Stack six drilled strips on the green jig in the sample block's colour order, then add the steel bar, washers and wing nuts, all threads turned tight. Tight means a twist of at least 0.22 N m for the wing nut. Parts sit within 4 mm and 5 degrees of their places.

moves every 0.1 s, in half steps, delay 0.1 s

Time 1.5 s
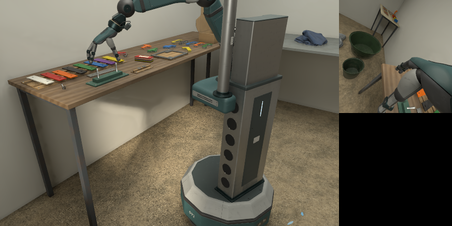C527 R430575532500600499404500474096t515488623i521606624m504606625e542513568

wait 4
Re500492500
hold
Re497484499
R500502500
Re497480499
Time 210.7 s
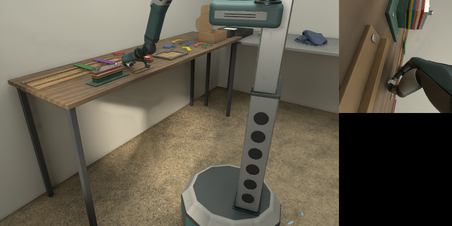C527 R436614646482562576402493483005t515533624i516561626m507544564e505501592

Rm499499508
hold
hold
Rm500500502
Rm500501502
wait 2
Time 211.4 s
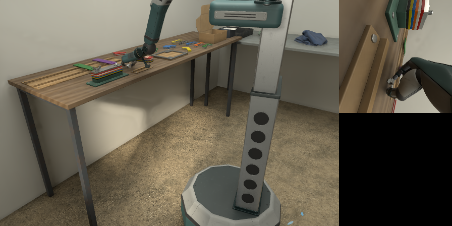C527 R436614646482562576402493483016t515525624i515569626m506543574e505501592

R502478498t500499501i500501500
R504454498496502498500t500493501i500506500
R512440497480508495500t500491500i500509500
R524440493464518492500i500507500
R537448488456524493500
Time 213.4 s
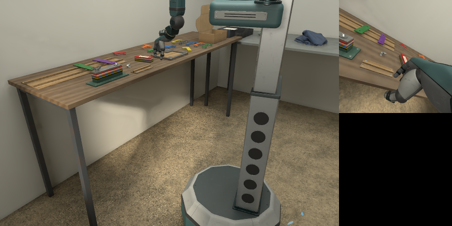C527 R486596624484598493447498585030t515516624i515577626m506544574e519458599

R514500495494510502500
hold
hold
hold
B503500500
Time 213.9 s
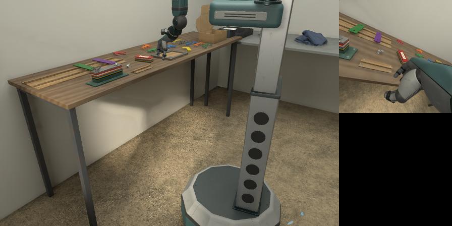C527 R488596623481598490453500588030t515516624i515577626m506544574e520457600

B513500500
R500500500500500500500 B527500500
R496502502 B541500501
B552500501
B559500501
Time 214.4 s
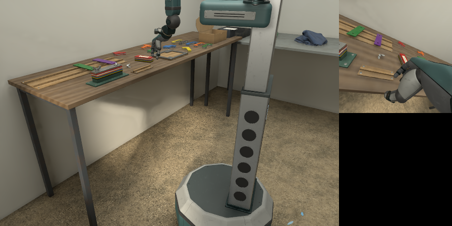C527 R474596629481598490453500588030t515516624i515577626m506544574e505457606

B563500500
B562500501
B558500501
B551500501
B541500500
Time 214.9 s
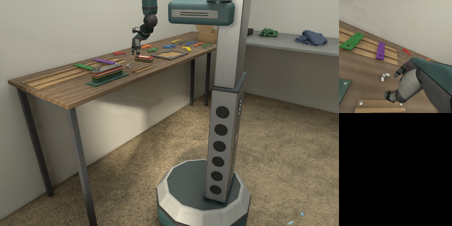C527 R447596639481598490453500588030t515516624i515577626m506544574e481457615

B528500500
B513500500
hold
hold
Ri500501500 B500500500
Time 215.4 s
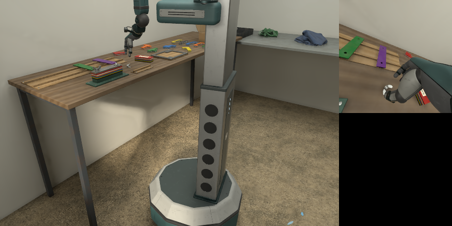C527 R438596643481598490453500588030t515516624i515577626m506544574e469457620

Rt500495501i500507501
Rt500485502i500517501
Rt501481501i500524499
Rt500480499i500521497
Rt500484497
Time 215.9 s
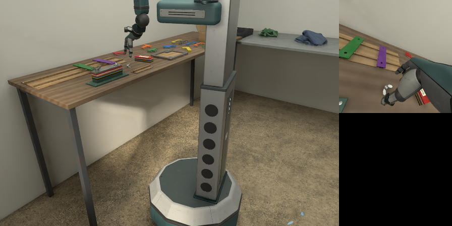C527 R438595643481598490453500588060t516497625i515601625m506544574e469457620

hold
hold
hold
R500502502502504504500t500509501i500491501
R500506504503508512500t500512501i500488501
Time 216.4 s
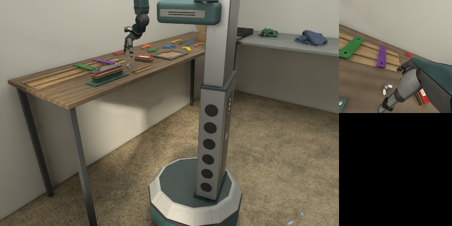C527 R438596643480597490453499588070t515489623i515603624m506544574e469457620

R500514506509514523500t500514501i500487501
R501520510510518531500t500511497i500487491
R501524512512520537500t500511490i500487485
R499528512511520539500t500512485i500490486
R499530510510516537500t501509496i500500503m500500499
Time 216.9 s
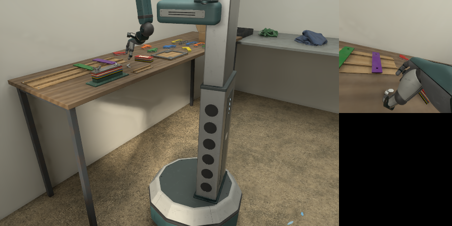C527 R436600646454589503470481594037t516510616i515580612m506544574e467473624

R501532508508514533500t499501497i500499497m500499500
R502532506506510524500t500501496i500499498m500499500
R502530504505506518500t500504494i501494494m500500499
R500524502503504510500t500500496i500500497m500501500
R502520500500502506500t500500501i500499499
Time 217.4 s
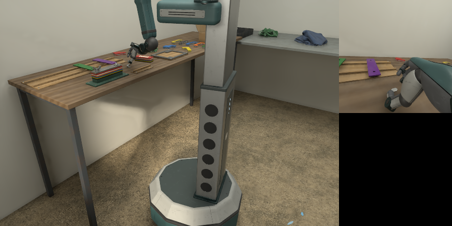C527 R436608648437577512483472594030t516516610i516577611m506543573e467490626

R502512500t500502501i501497498m500500498
R500508502t500499501i500501500m500500501
Rt500502499i500498499m500500499
Rt500498498i499503500m500500502
Rt500500499i500499499m500499500
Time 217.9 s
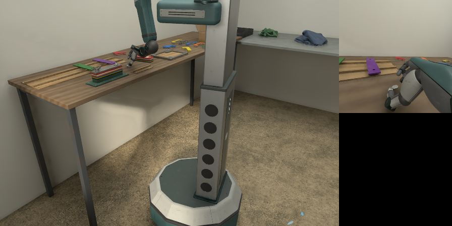C527 R436610648437577512484472595030t515515609i516578609m506543574e467492626

Rt500499498i500502500m500500501
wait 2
R502500500494500494500
R500502500489500487500
R500504500477500478500
R500508500468498470500
R500508502464498464500
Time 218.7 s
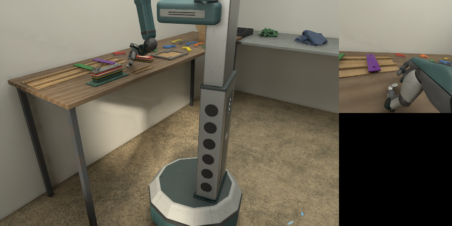C527 R436611647446584502481485597031t515515608i516579609m506544574e467483626

R500508502462498463500
R500510502464498464500
R500512502468498468500
R502516502474498474500
R502518500481498483500
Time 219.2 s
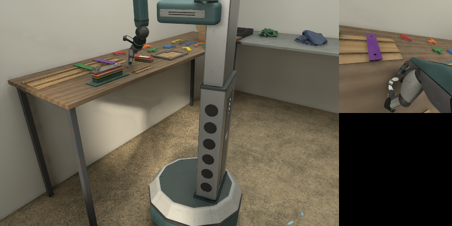C527 R437614647473593474480521596031t515515608i516579609m506544574e468473625

R502518500491498491500
R502514500t501504498i501495498
R502510500t502511498i502489499
Ri501490499
Rt501509499i500495500
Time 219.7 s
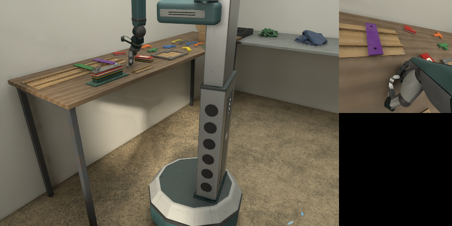C527 R438617647479593469481528594022t517521607i517572607m506544574e468475626

Rt500504500i500498500
Rt499496500i500499500m500500499
Rt500498499i501495499m500500497
Rt500502498i501492497
Rt500505498i501492498m500500497
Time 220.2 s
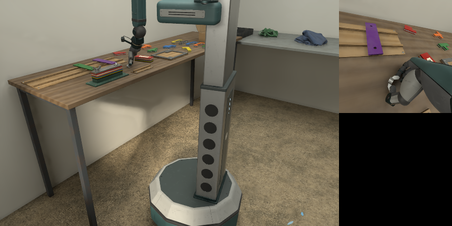C527 R438618647479593469481528594016t517524606i518567607m506544572e468475626

Rt501506499i501494499m500500497
Rt500505499m500500497
Rt500500502i499505503m500499503
Rt500498502m500500505
R500500500500500500500
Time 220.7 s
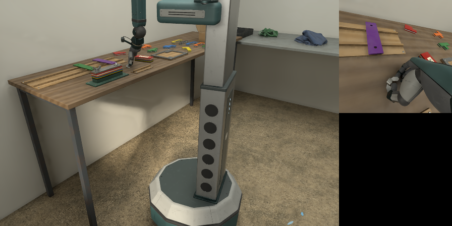C527 R438618646479592468481528594006t517531605i519560606m506543569e468475625

Ri499505501
hold
Ri499504501
Rt500499500i499504501
Rt499488502i497517500
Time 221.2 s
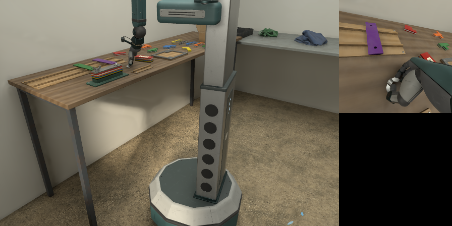C527 R438618646479593469481527594011t517528607i518565607m506544574e468475626

Rt498485503i496522503
Ri496523502
Ri497518503
Ri497516502
Ri497513503
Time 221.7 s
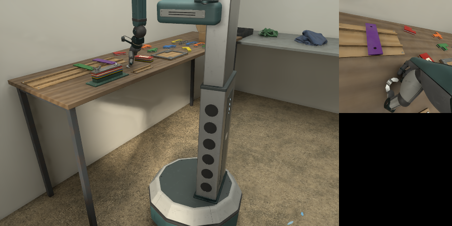C527 R438617647478593469480527594034t515514610i515581608m506544574e468475626

R496508498
Ri497511504
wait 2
Rt500500499i498509503
R496504496
R498494496i498509503
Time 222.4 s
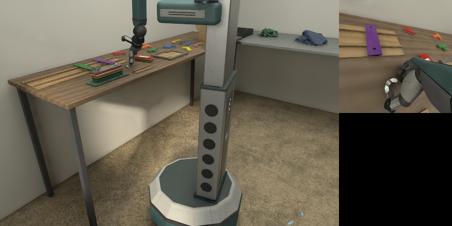C527 R438616647478593470480526594035t515514609i515582610m506544574e468474626

R500482496498504500500i498508503
R502474496502504504500i499505501
R502476494509506513500i500495499
R500486494517508521500i501491497
R500492494520508525500i501491497
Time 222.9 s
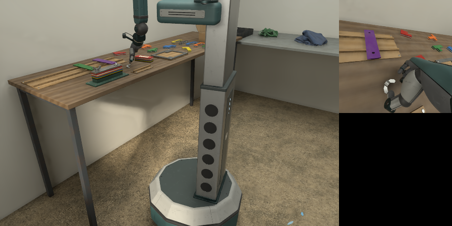C527 R439611646470592476483519597036t515514609i514585611m506544574e469471625

R501496492522508528500i501495498
R503498492522508530500
R503500492522508532500i500499500
R501500492520508531500
R501502492520506531500
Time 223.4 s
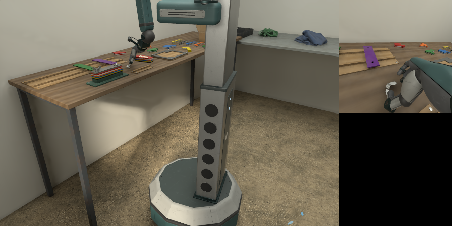C527 R438610646448585494487498599033t515514609i515580609m506544574e468478626

R502502494520506529500
R502502494518504527500
R500504496513504521500
R500506498507502513500
hold
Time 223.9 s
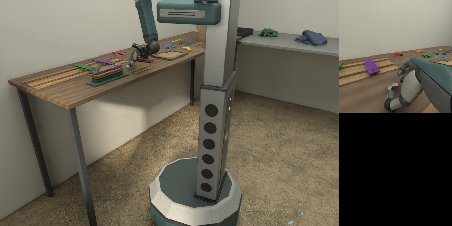C527 R438610645430571509493481598033t515514609i515580610m506544574e467494626

R500502500
hold
hold
hold
R500510500
R498520498
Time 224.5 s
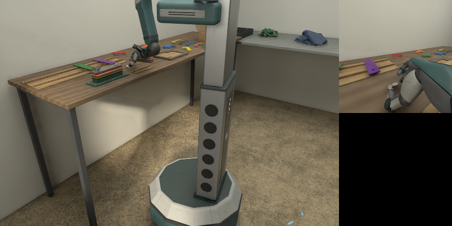C527 R438611645429570509494481598033t515514609i515580610m506544574e467495626

R498524498
R498522500
R500522500
R500516500
R500510500
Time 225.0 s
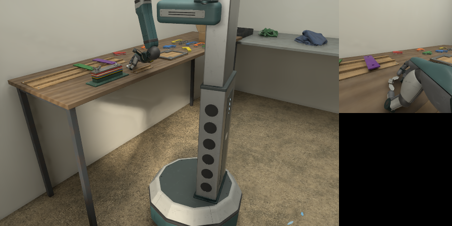C527 R437617644429570509493481598033t516514608i515580610m506544574e467501626

Rt499500501
hold
R500504502502500500500t500512499i502488498
hold
Rt500510498
Rt498500500i500498499
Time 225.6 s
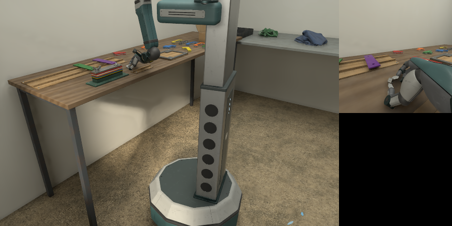C527 R437617644429570508493481598023t518520608i517573609m506544574e467501625

Rt498499499i501496498m500500499
Rt498503499i501493497m500500497
Rt498505498i501493497
Rt499507497i501492498m500500497
Rt499509497i501491499m500500497
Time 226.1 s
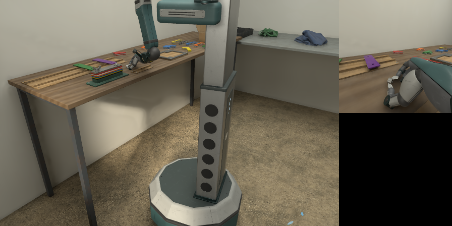C527 R437617644429570509493481598024t518519608i517571607m506544571e467501626

Rt499508497m500500497
Ri501491498m500500497
R500500500
R500494500m500500497
R500488500
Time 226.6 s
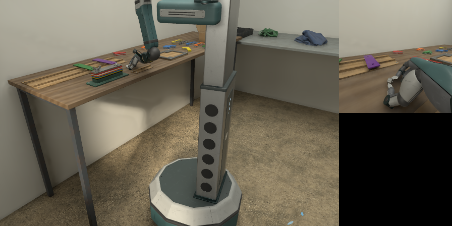C527 R437617644429570509493481598024t518519608i517571608m506544568e467501626

R502486500t498506497i501492497m500500497
R500482500498498494500t499504498i501494498m500500497
R496478502493494482500t499503498i501495499m500501498
R496478502492492475500t500503498m500501500
R498482502492492475500t500504498
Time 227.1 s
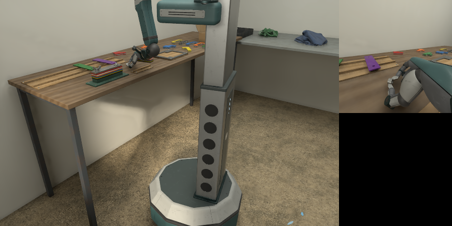C527 R437613645435576505489484598024t517519608i517571608m506544563e466491626

R498488502493494484500m500500501
R500494500497498492500
hold
R500500500m500500501
R498500500500500500500
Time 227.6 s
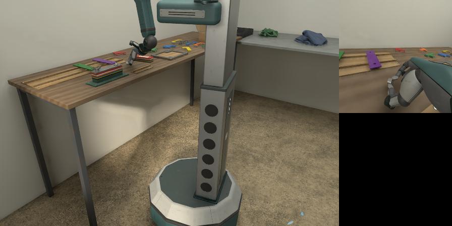C527 R437611644443582500485489598024t517519608i517571609m506545565e466485626

hold
R500500500
R498490498500496496500
R496470496501490486500
R491444489500482474500
R487418481500470464500
R484410473503462458500t501504498
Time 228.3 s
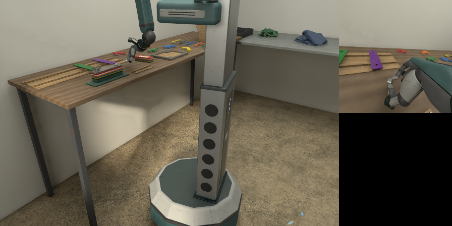C527 R436603643454589495474492596024t517519608i517571609m506545565e466469622

R482422467505456458500t501505498i501494498m500500499
R479448459510452463500i501493497m500500498
R475474450514448469500t500506497i501492497
R474490444518446473500i501493498
R474498440520444477500t500505498i501494499m500500499
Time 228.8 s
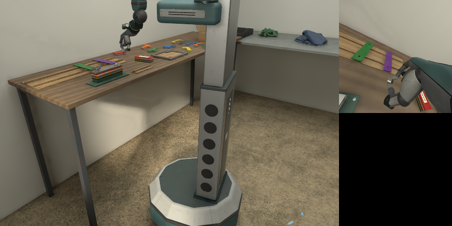C527 R433589633489599493435498576024t518519608i517571608m506545564e466450611

R474500440523444481500t499503498i500495499
R476502440523444483500m500500501
R478504440525444486500
R478504438527444490500t500504498m500500502
R480504439529446492500
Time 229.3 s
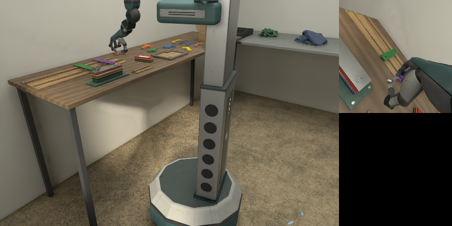C527 R428590619504599514406499534024t518519608i517571609m506545564e459450601

R480504441530446494500
R482504441532446498500
R484504441534448500500
R486504441536448504500i501494498
R484504443536450506500i501495498
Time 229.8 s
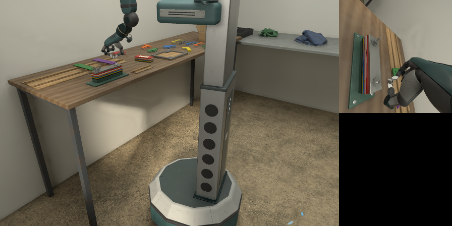C527 R423590605493590542401499486024t518519608i517571609m506545565e452454590

R487508447534456506500
R491510457528466508500
R494512472520476505500
R495516484510486503500
R497518492504494502500
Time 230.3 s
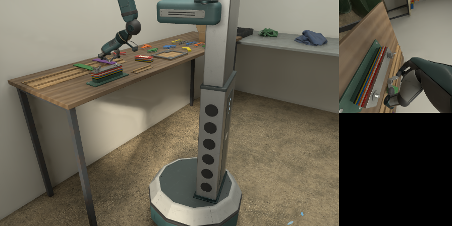C527 R419592595472577558411502455024t518519608i517571608m506545565e446462583

R500514496
R500508498
hold
R500500500
hold
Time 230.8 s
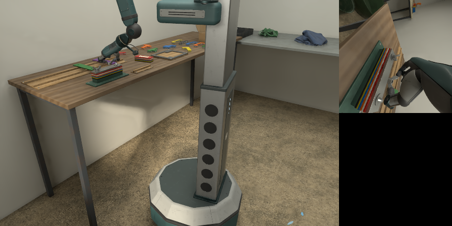C527 R419595594471576558411501454024t518519608i517571608m506545565e445464583

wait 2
R506498506504498498500
R511494515508498499500
R520494527510498497500
R526494534512498495500
R524498532512500497500
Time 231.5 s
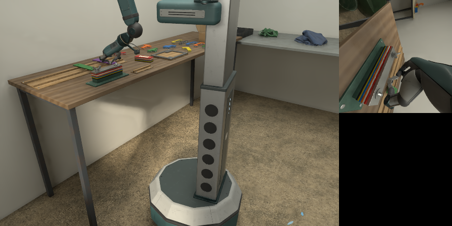C527 R422594598472573562412506453024t518519608i517571608m506545565e446464586

R520502527510500499500
R515504519506500498500
R507502512504502498500
R504502506
hold
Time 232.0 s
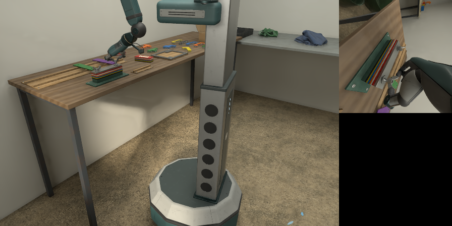C527 R426594603473569567412511454024t518519608i517571608m506545565e447465590

R500502502
hold
R500500500
R500500500500500500500
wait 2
R500500498
R500502498
hold
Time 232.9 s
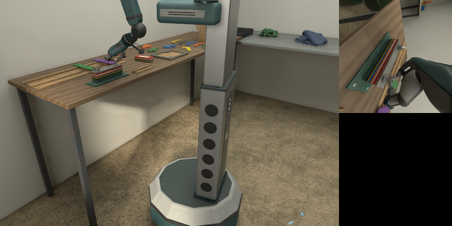C527 R426594603473569567412511454024t518519608i517571608m506545565e447466590

R500502500
R500504500
R500506500
hold
R500504500
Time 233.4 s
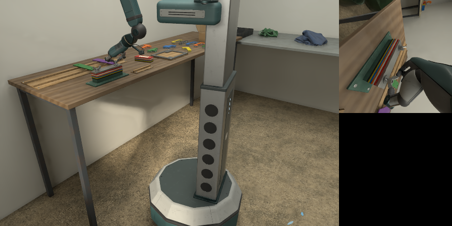C527 R426595603473569567412511454024t518519608i517571608m506545565e447466590

hold
hold
hold
R500502498
hold
R500504500
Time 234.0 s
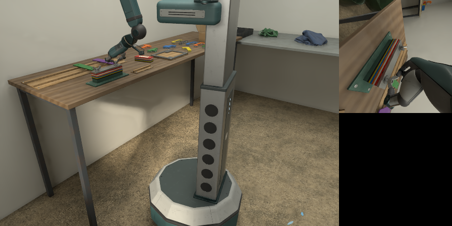C527 R426596603473569567412511454024t518519608i517571608m506545565e446467590

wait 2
Rt500503499
Rt500501500i500498500
Rt500499500i500501500
Rt499497500i500503500
Rt498495501i499505500
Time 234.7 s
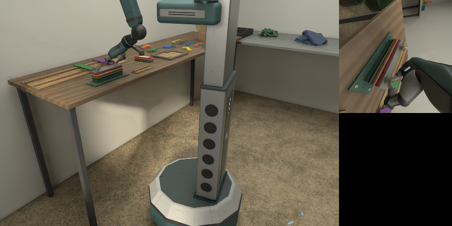C527 R426596603473569567412511454026t518518608i517573608m506545565e446468590

Rt498494503i498510503m500499504
Rt499496502i499507502m500500506
Rm500500506
Rt499500500m500500505
Ri500499500m500499504
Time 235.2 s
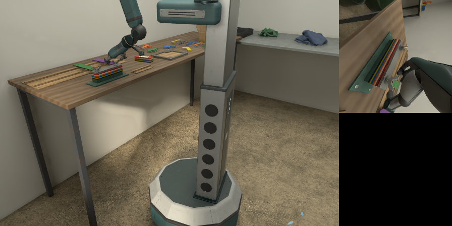C527 R426596603473569567412511454035t516513610i515581610m506544571e446468590

hold
hold
R500480500
R500462500496504500500
R500458500482514499500
R500468502470526498500
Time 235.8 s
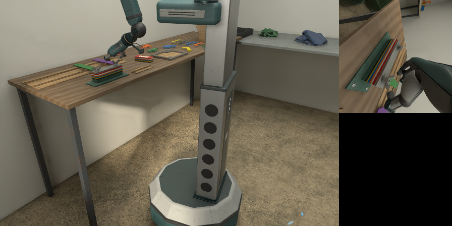C527 R426593603473570566412510454034t515513610i515580610m506543574e447463590

R500478504460536497500
R500484504456542499500
R500490502454546501500
R500494502454550501500
R500496504454552503500
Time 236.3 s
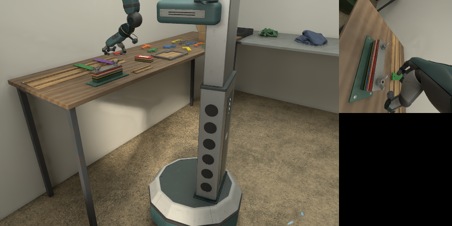C527 R427588603492590544401499483034t515513610i515580610m506543574e453451590

R502496506456554505500
R504498504460552505500
R504500504464548506500
R502500502474536504500
R502500502484524503500
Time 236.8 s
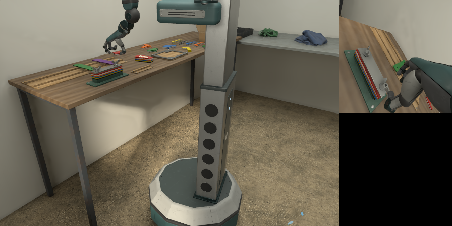C527 R428588602500600505406498534034t515513610i515580610m506543574e457447593

R502500502492512501500
hold
R500500500
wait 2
Rt501499503i499503505
Rt502493510i499511512
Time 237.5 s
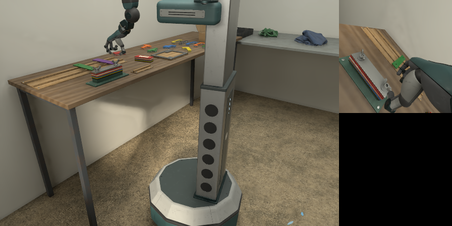C527 R428587602500600500409500541034t515513610i515581611m506543574e457447593

Rt500484513i499520513
Rt500478510i501518508
Rt500483505i501514502
Rt500490501
hold
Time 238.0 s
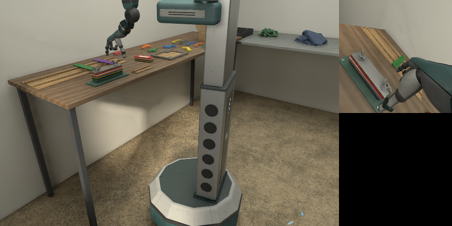C527 R428588602500600500409500541069t516490624i515604624m506543574e457447593

Rt499498499
Rt499505501i500494502
Rt499516501i500483502
Rt500516501
Rt500513500i500488500
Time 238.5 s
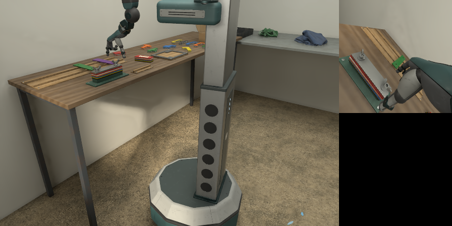C527 R428588602500600500409500541056t515498625i515595626m506543574e457447593

Rt500511500i500491500
Rt500513500i500489500
Rt500507500i500489500
Rt500504500i500497500
Rt500502500i500497500
